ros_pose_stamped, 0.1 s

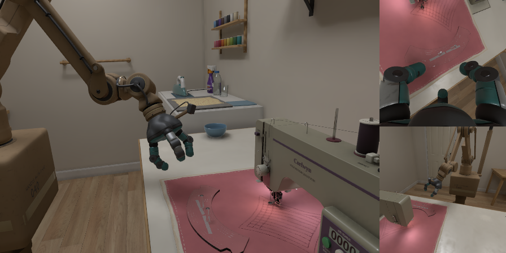R 613 -267 142, 35 -45 -82, -81 -58 -2, 69, tips 0 -45 119, 39 22 120, -39 22 120. Camera 517 -903 402, 20 94 -27, 98 -22 -4
pose: {position: {x: 0.6131, y: -0.2674, z: 0.1425}, orientation: {x: 0.848, y: -0.439, z: 0.270, w: 0.126}}
gripper: {position: 0.0692}
thumb: {thumb_x: 0.0000, thumb_y: -0.0454, thumb_z: 0.1194}
index: {index_x: 0.0389, index_y: 0.0225, index_z: 0.1200}
middle: {middle_x: -0.0387, middle_y: 0.0223, middle_z: 0.1198}

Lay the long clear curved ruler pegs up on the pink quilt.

pose: {position: {x: 0.6085, y: -0.2610, z: 0.1661}, orientation: {x: 0.848, y: -0.438, z: 0.271, w: 0.127}}
gripper: {position: 0.0697}
thumb: {thumb_x: 0.0000, thumb_y: -0.0456, thumb_z: 0.1191}
index: {index_x: 0.0393, index_y: 0.0229, index_z: 0.1199}
middle: {middle_x: -0.0393, middle_y: 0.0224, middle_z: 0.1197}
